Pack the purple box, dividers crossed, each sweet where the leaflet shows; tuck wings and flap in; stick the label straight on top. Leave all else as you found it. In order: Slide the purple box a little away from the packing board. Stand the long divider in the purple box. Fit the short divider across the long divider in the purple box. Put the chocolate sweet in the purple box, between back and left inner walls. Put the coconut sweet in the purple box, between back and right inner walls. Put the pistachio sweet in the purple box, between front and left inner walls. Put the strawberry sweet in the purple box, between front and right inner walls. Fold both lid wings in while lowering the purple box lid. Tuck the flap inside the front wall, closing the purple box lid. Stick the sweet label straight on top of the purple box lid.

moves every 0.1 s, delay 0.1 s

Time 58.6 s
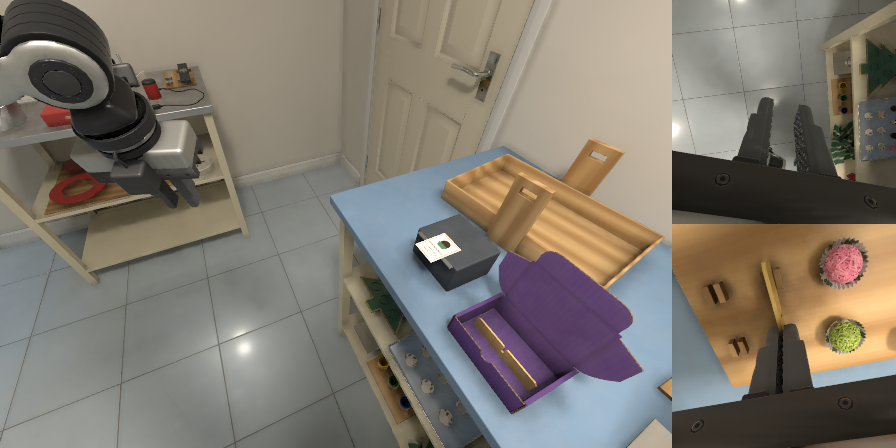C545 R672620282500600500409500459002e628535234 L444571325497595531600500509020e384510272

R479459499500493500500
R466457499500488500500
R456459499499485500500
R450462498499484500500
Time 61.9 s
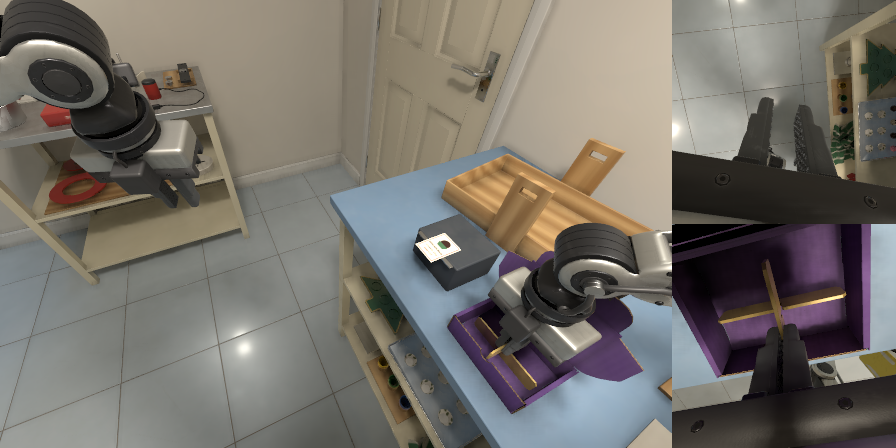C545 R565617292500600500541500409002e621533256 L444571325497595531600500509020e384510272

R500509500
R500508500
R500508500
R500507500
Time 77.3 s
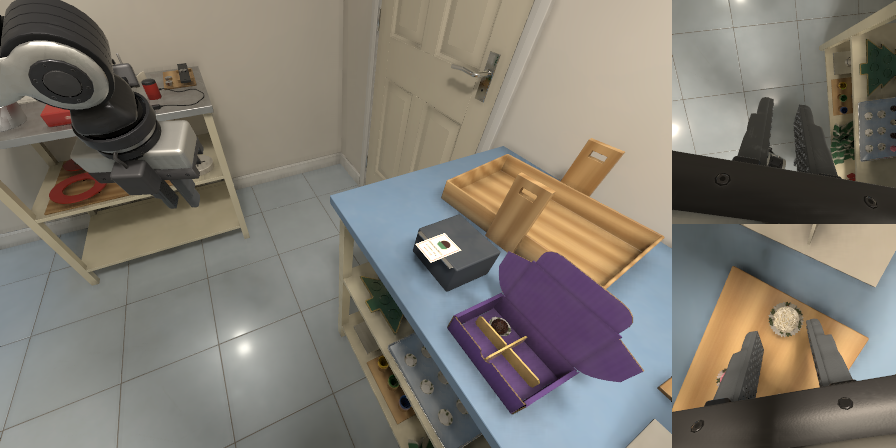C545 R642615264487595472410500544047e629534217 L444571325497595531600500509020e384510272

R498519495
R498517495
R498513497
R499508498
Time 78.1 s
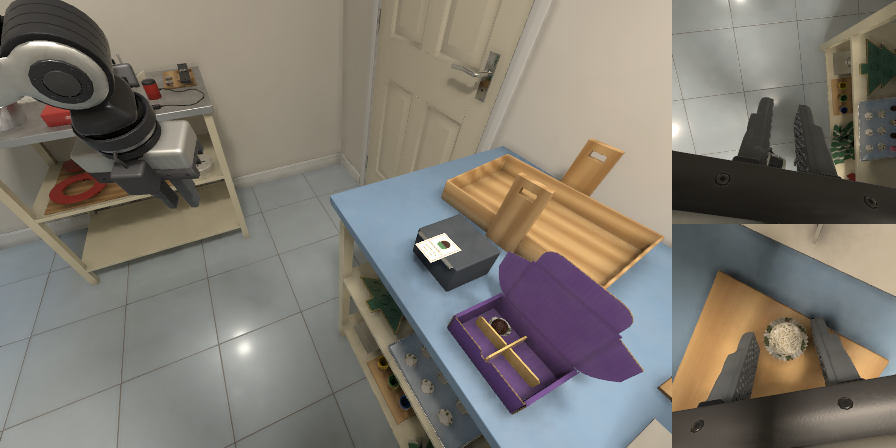C545 R641625261487595472410500544046e629535219 L444571325497595531600500509020e384510272

hold
R500500500500500500497
hold
R500500500500500500497
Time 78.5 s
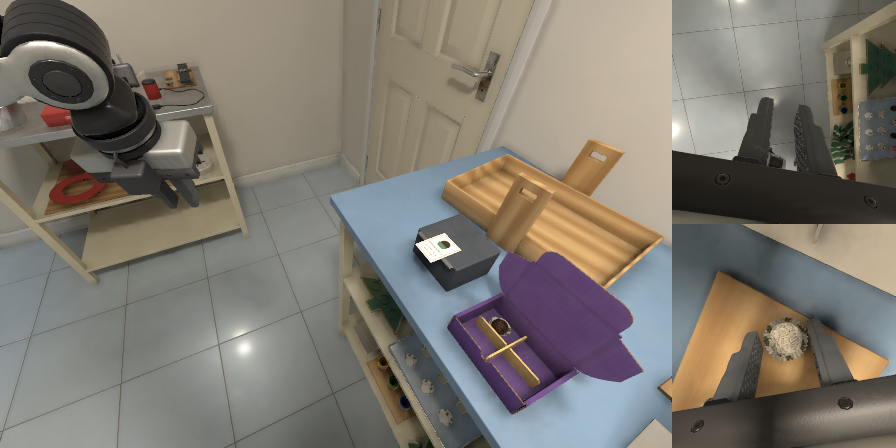C545 R641625261487595472410500544040e629535219 L444571325497595531600500509020e384510272

hold
R500500500500500500497
hold
R500500500500500500497
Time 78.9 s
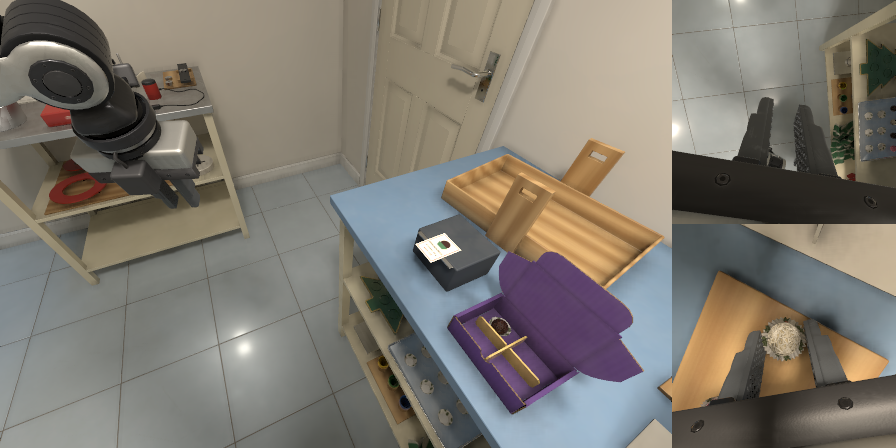C545 R641625261487595472410500544034e629534219 L444571325497595531600500509020e384510272

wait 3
R499490500
R498479500
R494467503500497500500
R487458507500494500500
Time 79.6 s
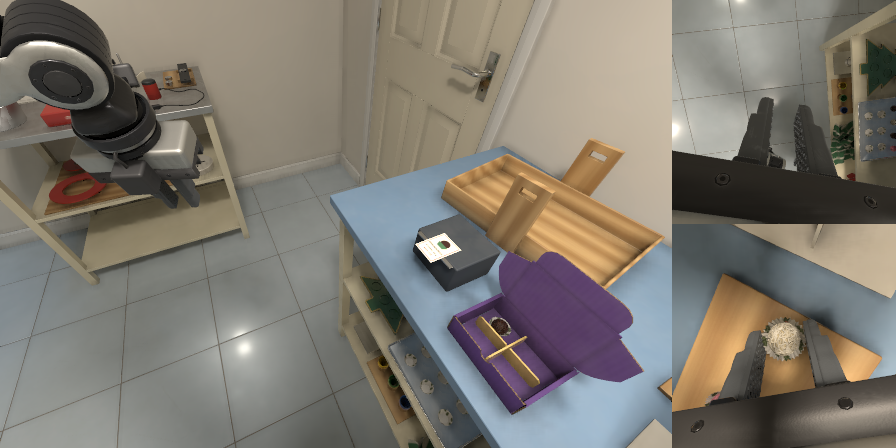C545 R640621261487595472410500543034e629534216 L444571325497595531600500509020e384510272

R477455513500491500500
R468455516500488500500
R463456518499485500500
R461458517499483501500
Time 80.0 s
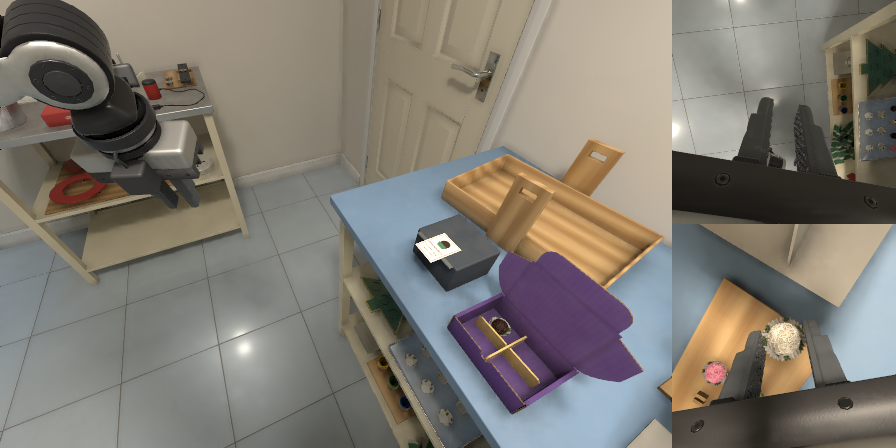C545 R631603266491595471405500532034e629533212 L444571325497595531600500509020e384510272

R456464514499481501500
R450470509500478501500
R446479504500474500500
R445488501500471500500
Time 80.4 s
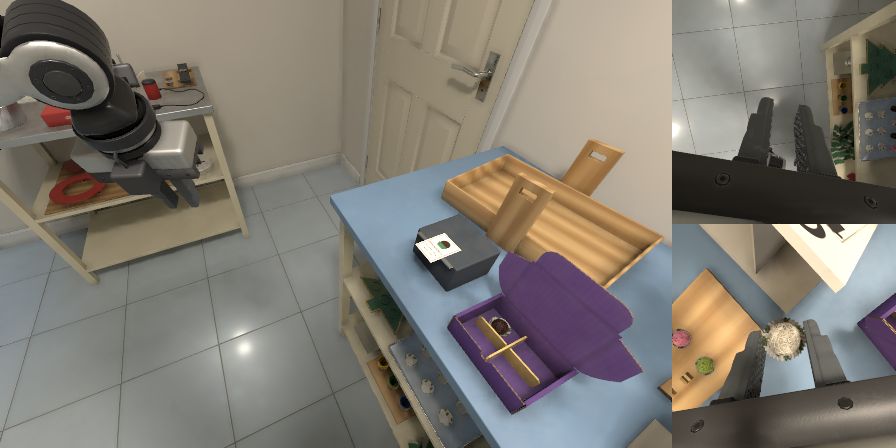C545 R613587272499595469400500503034e629532218 L444571325497595531600500509020e384510272

R447499497499469501500e499494529 Le500500500
R451508495499468501500
R458515495500467501500
R465519496499467501500
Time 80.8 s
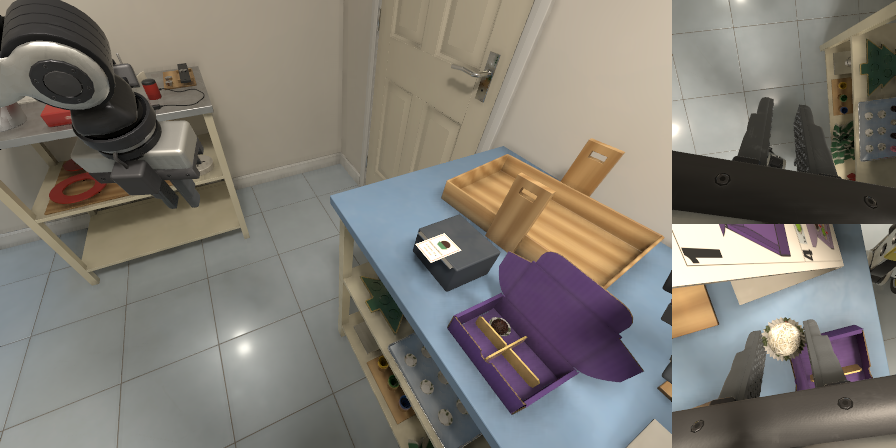C545 R591585271513595472409501459034e629530231 L444571325497595531600500509020e384510272

R473520500499467501500
R479521504500467501500
R485520507500468501500e492503524
R491518511500468500500e493502521
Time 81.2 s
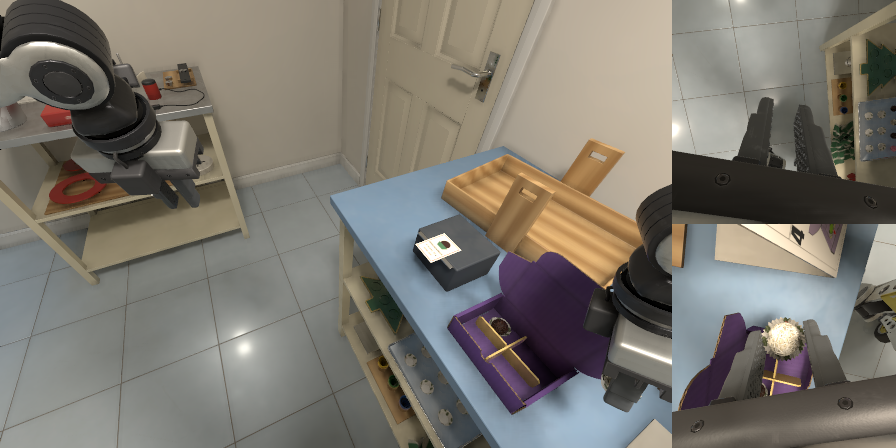C545 R578594271525595481439500421034e626531244 L444571325497595531600500509020e384510272

R496516516500468500500e495502515
R499516518500468501500e496503509
R502516521500467501500
R504517523501467500500
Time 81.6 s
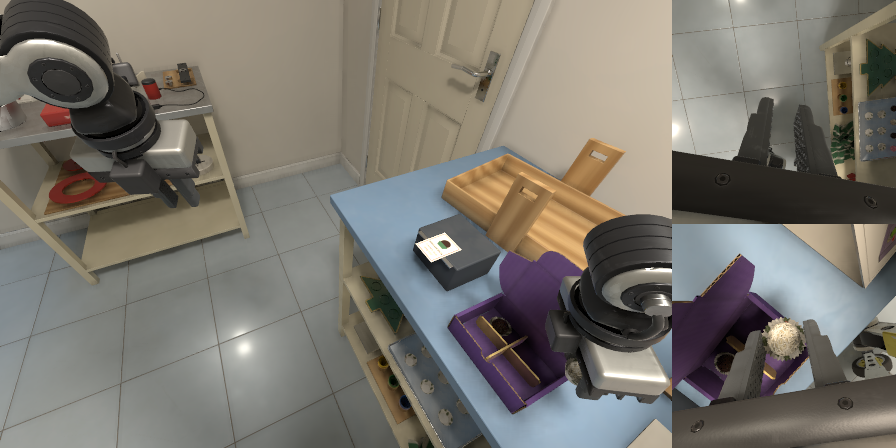C545 R576600277531595494482499402034e623532251 L444570325497595531600500509020e384510272

R504520522501469500500
R503522518500472500500
R502518514500478500500
R501513509500485500500
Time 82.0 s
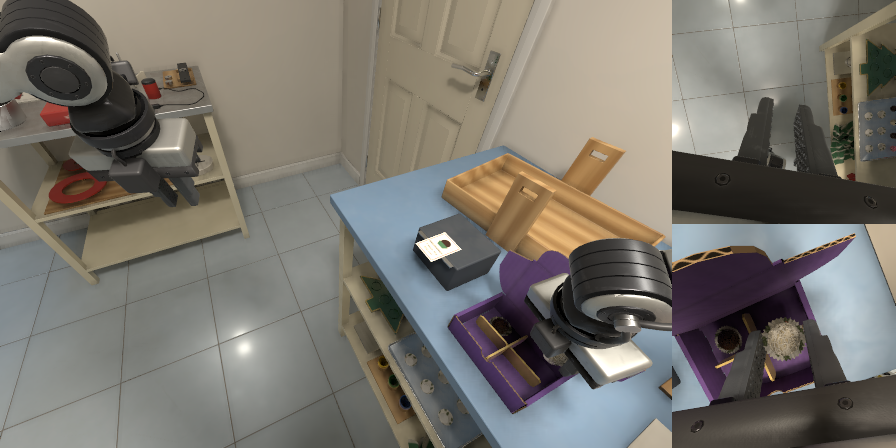C545 R577609286530595509528500404034e623534252 L444570325497595531600500509020e384510272

R500506504500492500500
hold
hold
R500500500
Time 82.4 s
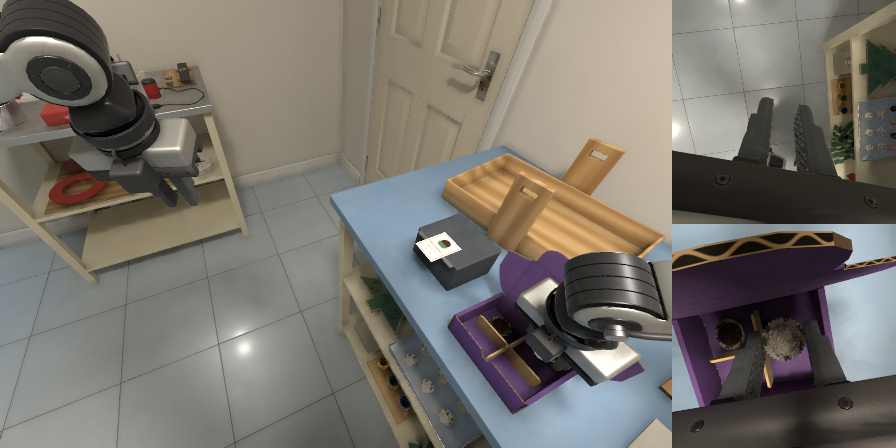C545 R577612289528595513542500409034e623535252 L444570325497595531600500509020e384510272

hold
Re499491504
Re498484506
Re496483508 Le500499500
Re495480510
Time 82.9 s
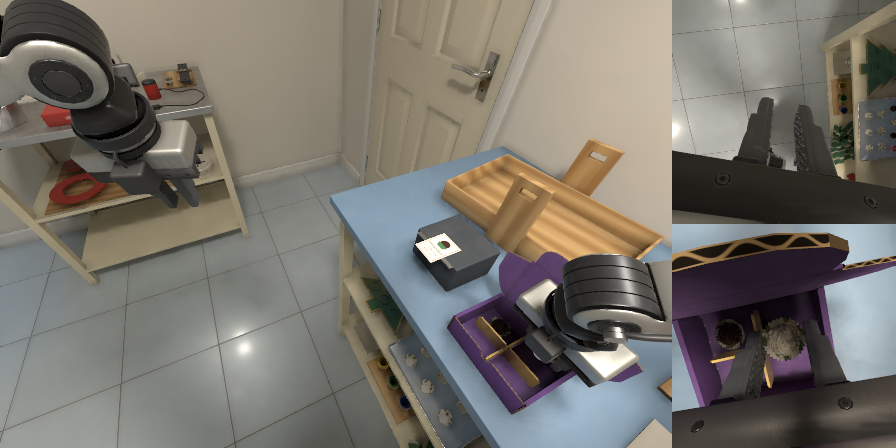C545 R577613289528595513542500409034e622533253 L444571325497595531600500509020e384510272

Re494481510
Re496485507
hold
hold
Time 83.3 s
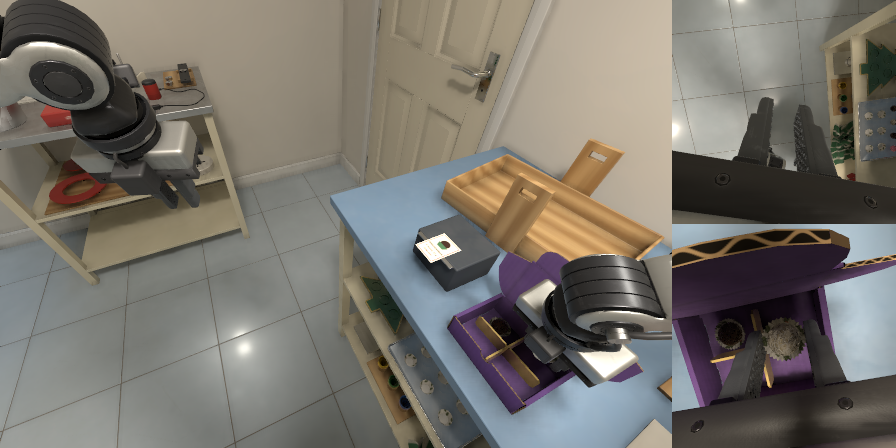C545 R577613288529595513542500409034e620526257 L444571325497595531600500509020e384510272

hold
R503507501e503507497
R505514502e505514495
R505519502e504519496
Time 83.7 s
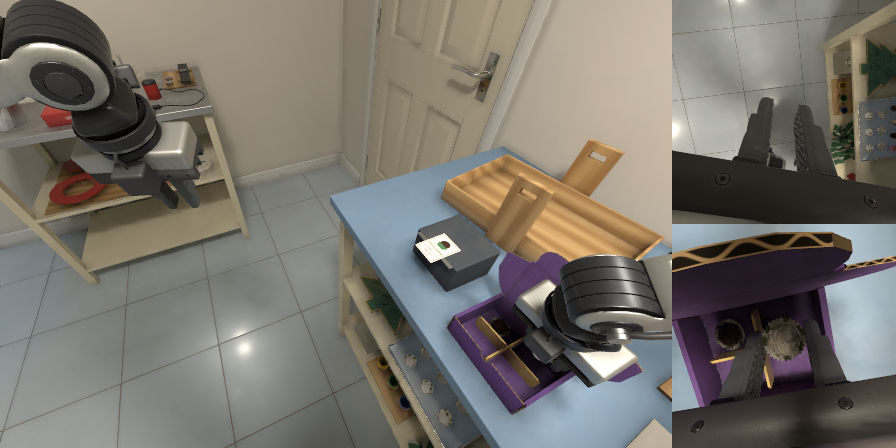C545 R578614289528595513542500409034e620526257 L444571325497595531600500509020e384510272

R503521502500499500500e502519497 Le500501500
R501521501e502518498
R501518500e501516498
R501513499
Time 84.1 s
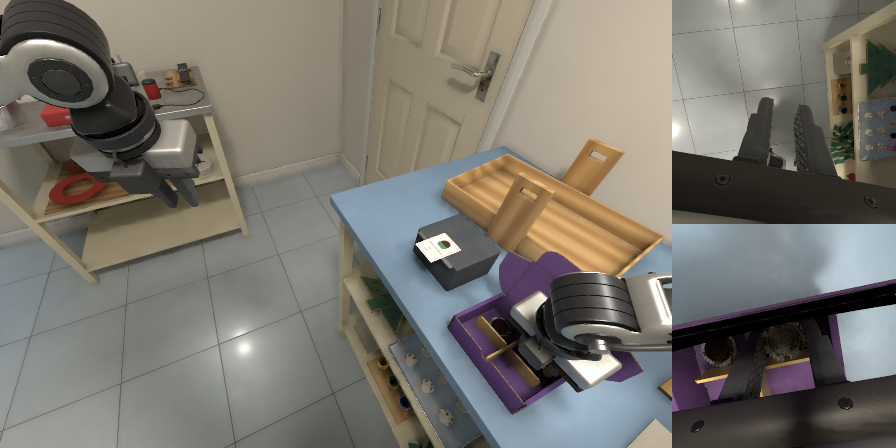C545 R579622289528595513542499409034e621534256 L444571325497595531600500509020e384510272

R500508499
R500504500
hold
hold
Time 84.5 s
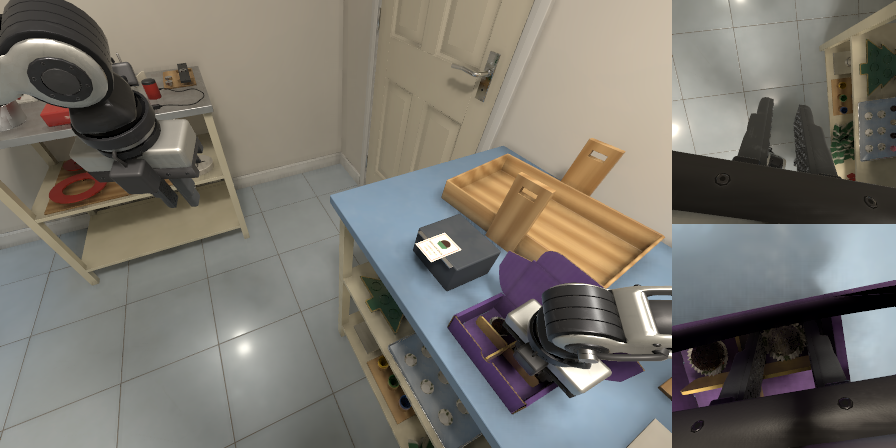C545 R580626289528595513542499409034e620537256 L444571325497595531600500509020e384510272

hold
R499500500500500500504
hold
R500496500
R500489500
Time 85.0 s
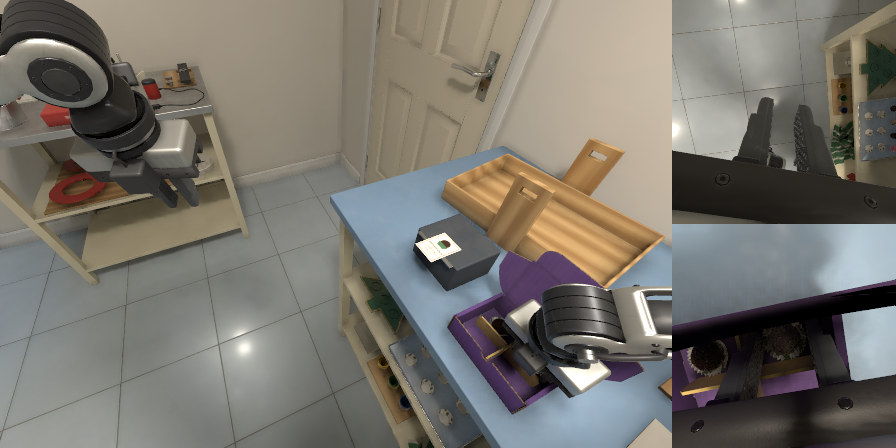C545 R579626289528595513542500409038e620537256 L444571325497595531600500509020e384510272

R500482500
R500477499
R496469498500501500500
R490460495500503500500
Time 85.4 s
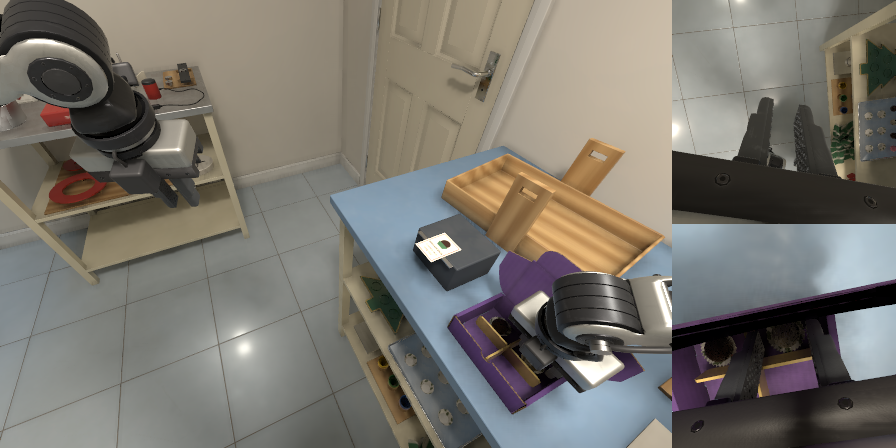C545 R579619289528595513542500409038e622534254 L444571325497595531600500509020e384510272

R488451494500505500500
R492444494500509500500e502478495
R500442495500513500500e501476492
R509442495500517500500
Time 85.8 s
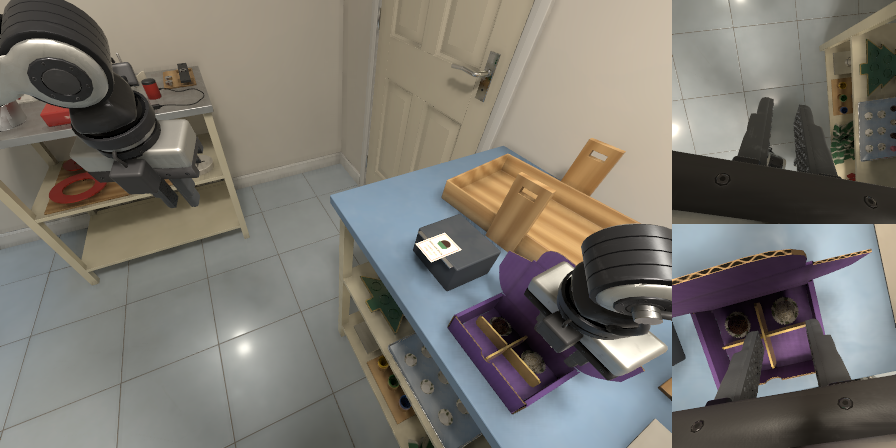C545 R576599287529595511535500406038e623527251 L444571325497595531600500509020e384510272

R521449494499521500500
R537460495499525500500
R549477496499527500500
R556496497500526500500
